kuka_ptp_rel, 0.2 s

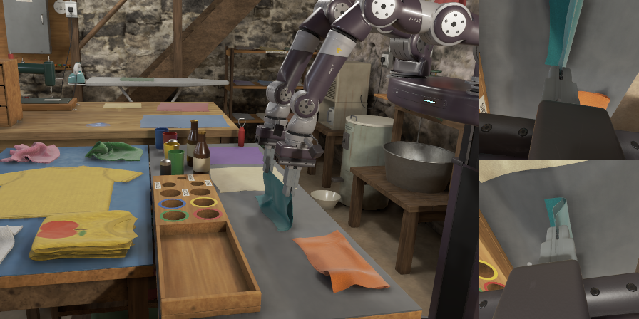R joints -11 63 13 77 0 21 100, 539 -99 96, 11 2 -99, -99 0 -11, 2. L joints -11 72 -6 88 -1 20 -78, 539 97 97, 11 -1 -99, -99 1 -11, 2. Torso joints 843. Base. Camera 897 1112 486, -21 -94 -28, -98 21 3

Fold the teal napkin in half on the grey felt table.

R: PTP_REL {A1 -0.27, A2 -1.70, A3 3.23, A4 3.95, A5 0.09, A6 -8.44, A7 0.10}
R: GRIP(0.7)
L: PTP_REL {A1 -0.06, A2 -1.38, A3 2.54, A4 4.76, A5 -0.12, A6 -8.98, A7 0.22}
L: GRIP(0.0)
